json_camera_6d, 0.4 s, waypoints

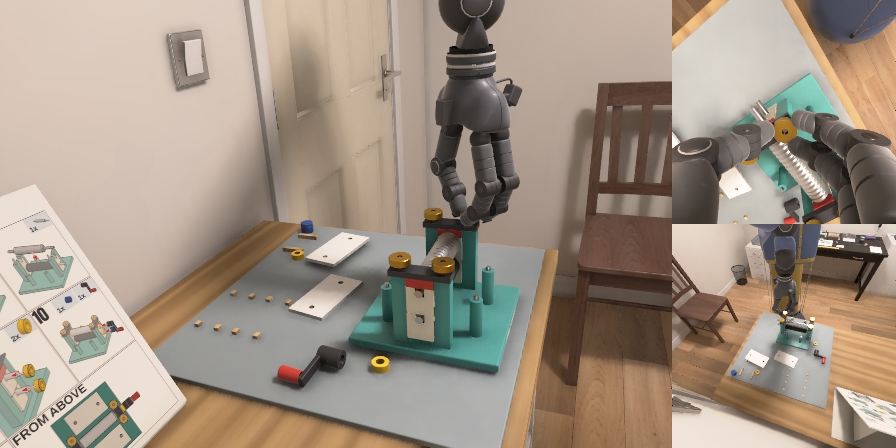R 183 -23 749, 8 92 38, 46 31 -83, 15, tips 0 -21 177, 15 17 178, -15 15 177. Camera 429, -8 -92 -38
{"arm": {"position": [0.183, -0.023, 0.749], "rotation": [0.885, -0.246, 0.396, 0.458, 0.305, -0.835], "gripper": 0.015, "thumb": [0.000, -0.021, 0.177], "index": [0.015, 0.017, 0.178], "middle": [-0.015, 0.015, 0.177]}}

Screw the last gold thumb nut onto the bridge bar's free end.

{"arm": {"position": [0.185, -0.023, 0.749], "rotation": [0.949, 0.044, -0.313, -0.305, 0.389, -0.869], "gripper": 0.000, "thumb": [0.000, -0.010, 0.172], "index": [0.015, 0.009, 0.175], "middle": [-0.015, 0.010, 0.174]}}
